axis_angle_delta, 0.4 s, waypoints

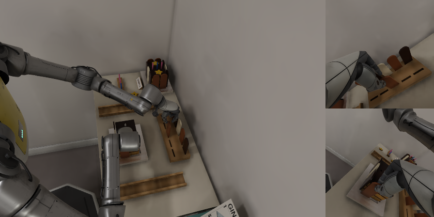R 474 -43 141, 1 3 -100, 20 98 3, 0, tips 17 43 134, 18 58 135, 7 49 68, -11 46 60. L 739 -8 157, 0 0 -100, -98 20 0, 9, tips 16 -33 135, 17 -68 136, 7 -47 80, -11 -43 71. Base. Camera 314 -623 1105, 34 56 -75, 90 -44 8

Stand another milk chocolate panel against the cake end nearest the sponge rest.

right position: 0.0 0.0 -0.2; thumb: 0.0 -0.1 0.0; index: 0.0 0.1 0.0; middle: 0.0 0.0 0.0; ring: 0.0 -0.1 0.1
left position: -0.1 0.0 -1.7; rotation: -0.37 -0.90 0.24 0.1; gripper: 0.1; thumb: 0.1 -0.7 -0.1; index: 0.0 0.5 -0.1; middle: 0.0 0.0 0.0; ring: 0.0 0.0 0.0
base: 0.0 0.0 0.0
